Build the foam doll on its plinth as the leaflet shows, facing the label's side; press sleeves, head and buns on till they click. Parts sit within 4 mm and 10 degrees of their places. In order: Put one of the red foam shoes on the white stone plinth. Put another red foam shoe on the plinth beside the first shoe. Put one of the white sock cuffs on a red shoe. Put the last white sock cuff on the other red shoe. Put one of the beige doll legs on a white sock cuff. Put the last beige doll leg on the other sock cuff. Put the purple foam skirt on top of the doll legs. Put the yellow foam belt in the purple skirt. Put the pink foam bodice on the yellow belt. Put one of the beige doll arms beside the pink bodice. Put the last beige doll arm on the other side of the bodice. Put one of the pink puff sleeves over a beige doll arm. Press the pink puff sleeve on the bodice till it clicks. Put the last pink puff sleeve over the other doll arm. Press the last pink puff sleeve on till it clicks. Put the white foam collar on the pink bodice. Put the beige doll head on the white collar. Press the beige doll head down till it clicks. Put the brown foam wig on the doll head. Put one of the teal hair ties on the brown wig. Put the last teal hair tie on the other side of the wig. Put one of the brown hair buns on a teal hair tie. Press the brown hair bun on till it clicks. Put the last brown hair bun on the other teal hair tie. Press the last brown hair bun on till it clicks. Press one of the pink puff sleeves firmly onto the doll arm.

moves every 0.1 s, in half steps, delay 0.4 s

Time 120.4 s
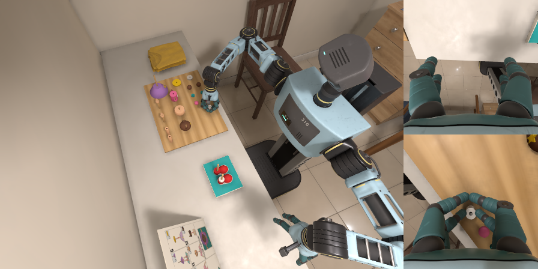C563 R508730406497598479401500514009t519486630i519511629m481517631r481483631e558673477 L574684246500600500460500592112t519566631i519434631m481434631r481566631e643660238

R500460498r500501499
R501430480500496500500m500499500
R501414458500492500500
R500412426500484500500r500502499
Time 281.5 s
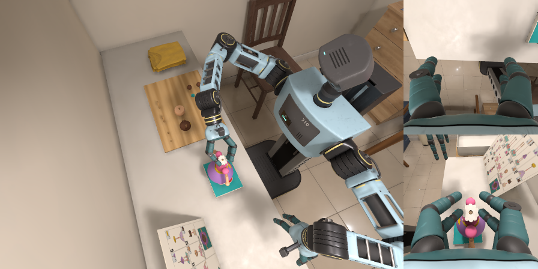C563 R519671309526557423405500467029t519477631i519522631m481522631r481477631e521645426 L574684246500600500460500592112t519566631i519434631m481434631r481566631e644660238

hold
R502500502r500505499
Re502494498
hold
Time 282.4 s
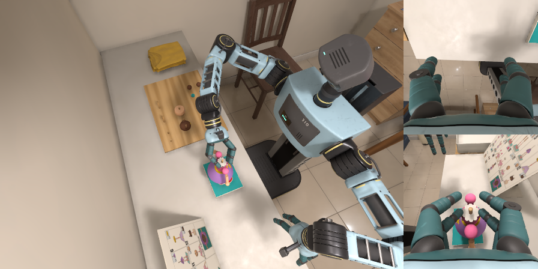C563 R519675309526557422405499467029t519477631i519522631m481522631r481477631e521646426 L574684246500600500460500592112t519566631i519434631m481434631r481566631e644660238

hold
hold
hold
Rt500492500i500509499m500506499r500495499
Rt500491500i500509500m500508500r500493499
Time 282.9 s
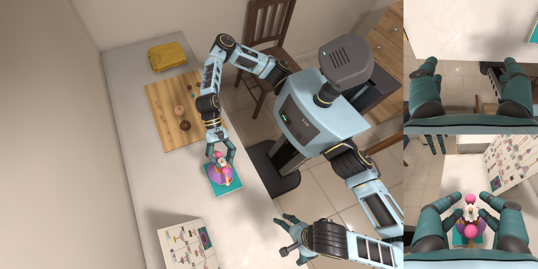C563 R519675309526557423405499467029t519477631i519522631m481522631r481477631e521646426 L574684246500600500460500592112t519566631i519434631m481434631r481566631e644660238

Rm500509500r500492499
Rr500494500
Rm500503501
hold
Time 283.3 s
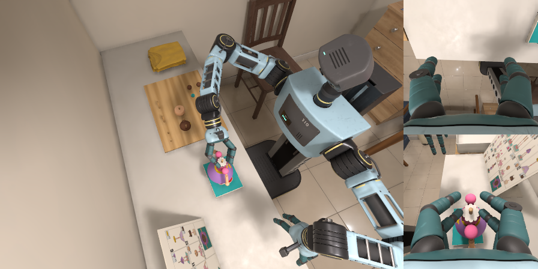C563 R519675309526557423405500467040t519472631i519528631m481526630r481475631e521646426 L574684246500600500460500592112t519566631i519434631m481434631r481566631e644660238

R502492502
R502476502
R500454508
R491432526
R483426552
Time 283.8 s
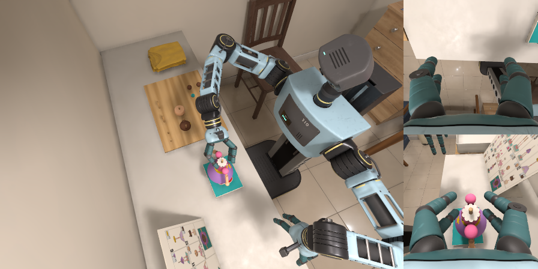C563 R519675309526557423405500467046t519468631i519531631m481532631r481469631e521646426 L574684246500600500460500592112t519566631i519434631m481434631r481566631e644660238

R468446583
R457474609500502500500i500501500r500499501e520514579
R448502625502506500500e525524593
R444520628504514500500t500498500i500502500m500502500r500498500e531528595
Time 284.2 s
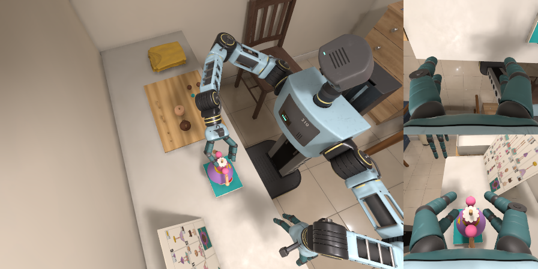C563 R518668310526558423405499467047t519468631i519531631m481532631r481469631e522644428 L574684246500600500460500592112t519566631i519434631m481434631r481566631e644660238

R442538624508524500500e537532595
R441548614510534502500t500497500i500503500m500503500r500497500e541532589
R443558604512542502500r500498500e544530579
R445564594514546502500t500497500i500503500m500503500r500497500
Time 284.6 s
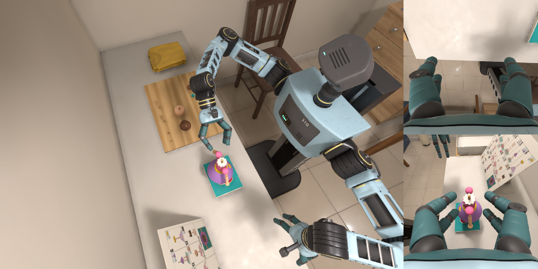C563 R511663327524557422405499470047t519468631i519532631m481532631r481468631e526647442 L574684246500600500460500592112t519566631i519434631m481434631r481566631e644660238

R447564589514546500500
R448564587514548498500t500497500i500503500m500503500r500497500
R448564585514548498500
R446564584514548498500t500497500i500503500m500503500r500497500
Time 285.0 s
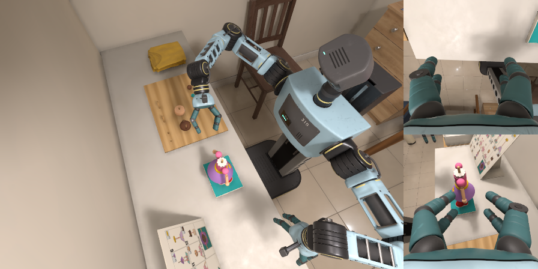C563 R501671344509561421401499488052t519466631i519534631m481534631r481466631e533652455 L574684246500600500460500592112t519566631i519434631m481434631r481566631e644660238

R446564584514548498500
R446564584512548498500t500497500i500503500m500503500r500497500
R446564584512548496500i500503500
R446564584512548496500t500497500i500504500m500504500r500497500
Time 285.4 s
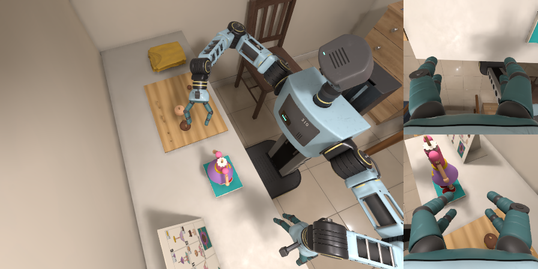C563 R492682358490567426401500514058t519463631i519537631m481537631r481463631e539658464 L574684246500600500460500592112t519566631i519434631m481434631r481566631e644660238

R446566586512548494500m500503500r500497500
R444566586512548494500t500498500i500503500m500503500r500497500
R443568588512548494500m500502500
R443570590510544494500t500498500i500502500m500502500r500498500
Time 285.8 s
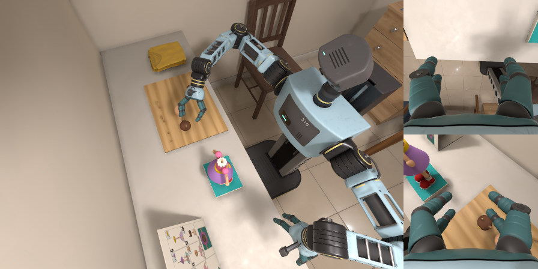C563 R483692371473571435408500539064t519460631i519539631m481539631r481461631e544663469 L574684246500600500460500592112t519566631i519434631m481434631r481566631e644660238

R446572586508536494500
R450568581506526496500
R460556565r500499500
R473542547
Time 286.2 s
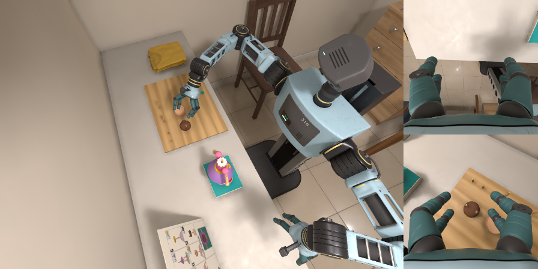C563 R473703385460576449421500561069t519458631i519542631m481542631r481458631e547667471 L574684246500600500460500592112t519566631i519434631m481434631r481566631e644660238

R485524528
hold
hold
hold
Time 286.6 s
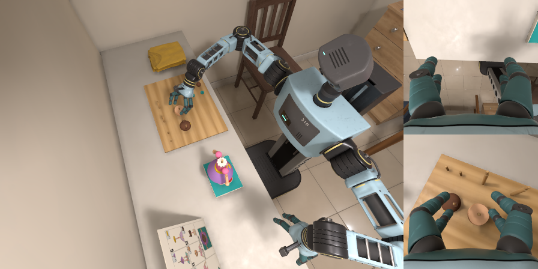C563 R465713398456578456430500571071t519456631i519543631m481543631r481457631e548669472 L574684246500600500460500592112t519566631i519434631m481434631r481566631e644660238

hold
hold
hold
R502498498
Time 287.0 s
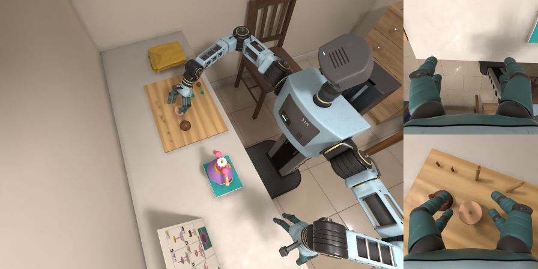C563 R464715400455579457430500572071t519456631i519543631m481543631r481457631e548669472 L574684246500600500460500592112t519566631i519434631m481434631r481566631e644660238

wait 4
R502500500
hold
hold
R502512500
R504524500
R504534500500502498500
R504538500
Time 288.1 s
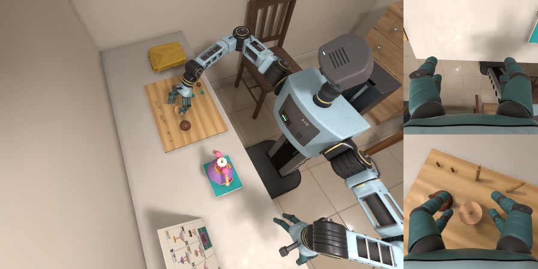C563 R464716400455579457430500572071t519456631i519543631m481543631r481457631e548669472 L574684246500600500460500592112t519566631i519434631m481434631r481566631e644660238

R502536500
R502532502500500500500
R502520500
hold
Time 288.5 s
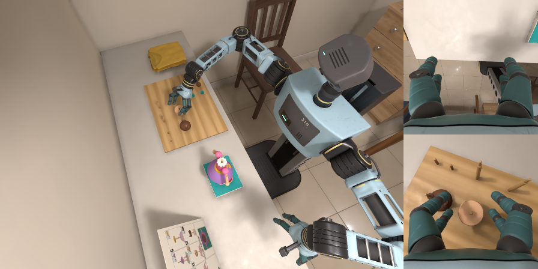C563 R464719400455579457431500572071t519456631i519543631m481543631r481457631e548669472 L574684246500600500460500592112t519566631i519434631m481434631r481566631e644660238

R502504500
Rt500506500i500495500m500494500r500506500
Rt500502500i500498500m500498500r500503500
Rt500506500i500492500m500492500r500509500
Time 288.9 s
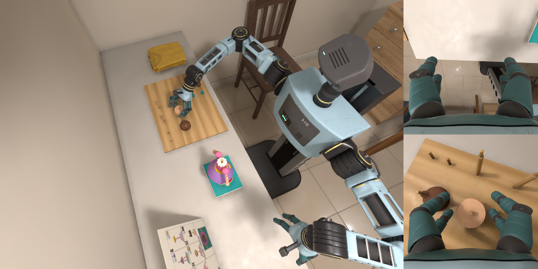C563 R464724400456579457431500572071t519456631i519543631m481543631r481457631e547669471 L574684246500600500460500592112t519566631i519434631m481434631r481566631e644660238

Rt500505500i500495500m500495500r500505500
Rt500505500r500505500
Rt500505500i500495500m500496500r500504500
Rt500502500i500495499m500495499r500505499
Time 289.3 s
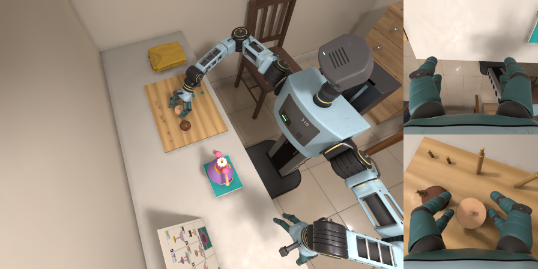C563 R464725400456579457431500572065t519460631i519541631m481540631r481460631e547669471 L574684246500600500460500592112t519566631i519434631m481434631r481566631e644660238

Rt500505500i500490499m500490499r500510499
Rt500505499i500490498m500488498r500512498
Rt500505499
Rt500498500i500504500m500498500r500501500
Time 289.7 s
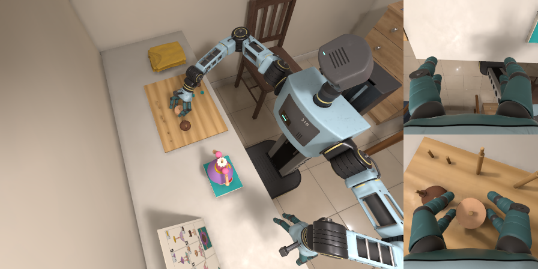C563 R464725400456579457431500572054t519465631i519535631m481536631r481465631e547669471 L574684246500600500460500592112t519566631i519434631m481434631r481566631e644660238

Rt500497501i500507501m500498500
hold
Rm500497500r500502500
hold
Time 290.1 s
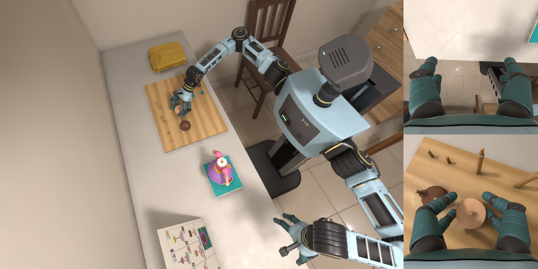C563 R464725400456579457431500572039t519470630i519526630m481534631r481466631e547669471 L574684246500600500460500592112t519566631i519434631m481434631r481566631e644660238

R502488500r500503500
R502470500m500497500
R502440500
R504412498m500496500r500503500
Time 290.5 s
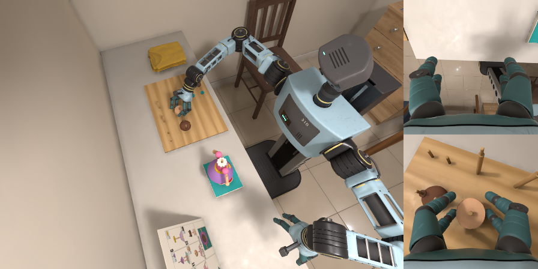C563 R464725400456579457431500572050t519467631i519533631m481534631r481465631e547669471 L574684246500600500460500592112t519566631i519434631m481434631r481566631e644660238

R508390484r500504500
R517382462
R528388437
R540402413e467460473
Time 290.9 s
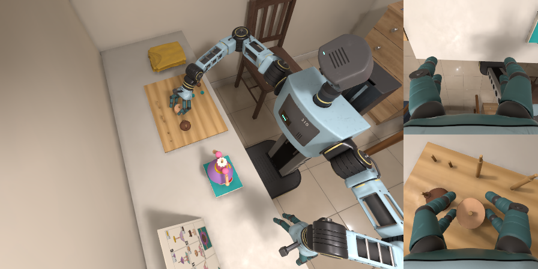C563 R464717400455579457431500572050t519467631i519533631m481534631r481466631e548669472 L574684246500600500460500592112t519566631i519434631m481434631r481566631e644660238

R547412397r500504500e461446465
R551420389e457440457
R551422387m500496499
R551424387r500504499
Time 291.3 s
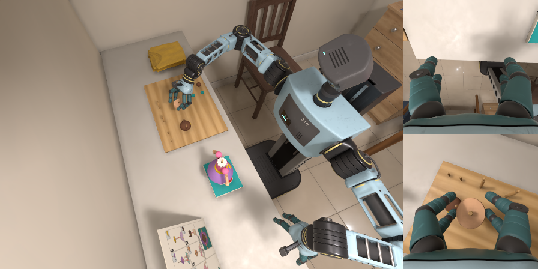C563 R468700391455579458431500572050t519467631i519533631m481534631r481466631e545665470 L574684246500600500460500592112t519566631i519434631m481434631r481566631e643660238

R551424387
R551422387
R551422385m500496500
R551422385
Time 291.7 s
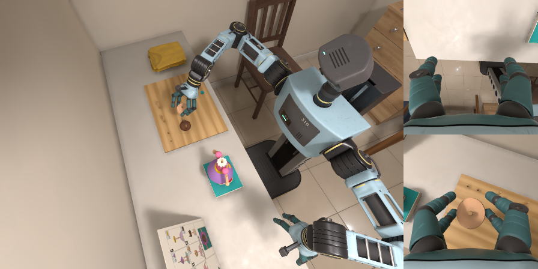C563 R476686371455579458431500573050t519467631i519533631m481533631r481467631e538656462 L574684246500600500460500592112t519566631i519434631m481434631r481566631e644660238

R551424385e477428409
R553426387e485430406
R553432385e491434402
R553440385e493442398
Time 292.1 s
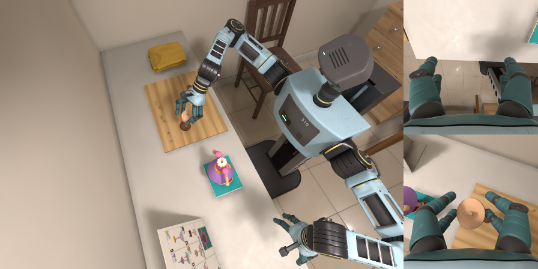C563 R483675355455579458431500573050t519467631i519533631m481533631r481467631e532645450 L574684246500600500460500592112t519566631i519434631m481434631r481566631e644660238

R553452383e497450394
R553464381498498502500r500504500e501458392
R551478383e505466392
R551490385e509476392
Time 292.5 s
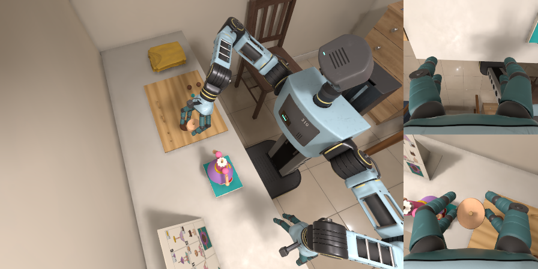C563 R492663335456579458431500572050t519467631i519533631m481533631r481467631e529634434 L574684246500600500460500592112t519566631i519434631m481434631r481566631e644660238

R549498387e513482392
R549504391
R543506403
R534506425m500496499
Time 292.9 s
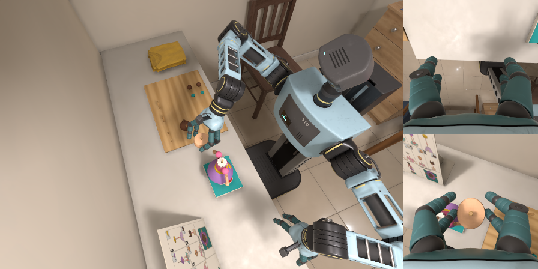C563 R499660318456579458431500572050t519467631i519533631m481533631r481467631e530628417 L574684246500600500460500592112t519566631i519434631m481434631r481566631e644660238

R523504451
R513502474r500503499
hold
hold
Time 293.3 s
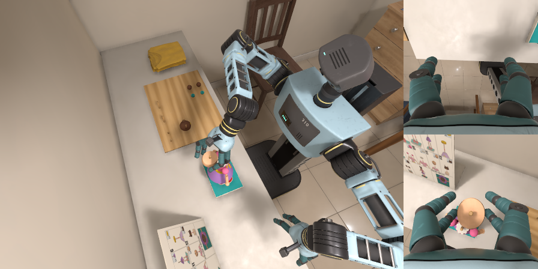C563 R506660301456579458431499572050t519467631i519533631m481533631r481467631e533626401 L574684246500600500460500592112t519566631i519434631m481434631r481566631e644660238

hold
Rm500497500
Rr500503500
hold
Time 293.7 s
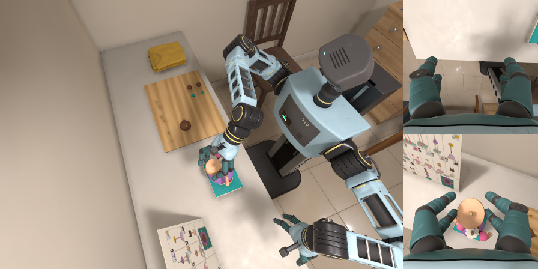C563 R507661298455579457431500572050t519467631i519533631m481532631r481467631e533626398 L574684246500600500460500592112t519566631i519434631m481434631r481566631e644660238

R500498506m500497500
hold
R500498506
Rm500498500
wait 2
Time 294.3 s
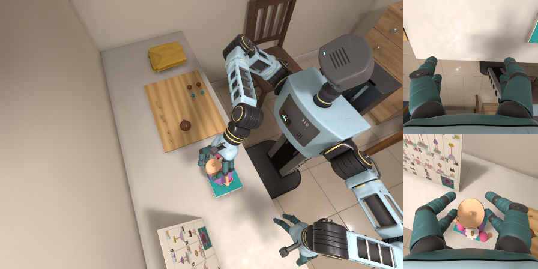C563 R507661298455579457431500572050t519467631i519533631m481533631r481467631e533626398 L574684246500600500460500592112t519566631i519434631m481434631r481566631e644660238

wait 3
R512500514
R523502527r500502500
R539504541
R547504551
R545506549500500498500
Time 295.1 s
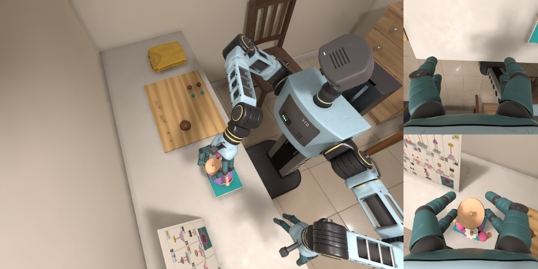C563 R507661298455579457431500572050t519467631i519533631m481533631r481467631e533626398 L574684246500600500460500592112t519566631i519434631m481434631r481566631e644660238

R537506541
R523508527
R512510514
R506512506
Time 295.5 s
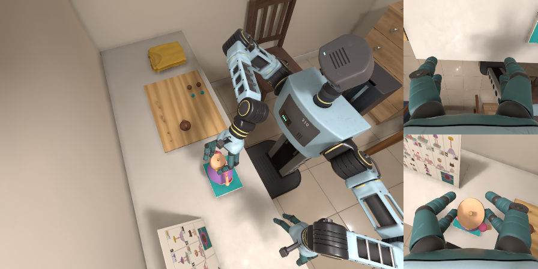C563 R514662306455578457430500572050t519467631i519533631m481533631r481467631e533625405 L574684246500600500460500592112t519566631i519434631m481434631r481566631e644660238

R502514504m500497499
R502516504
R500518504r500504500
R500514502m500495499
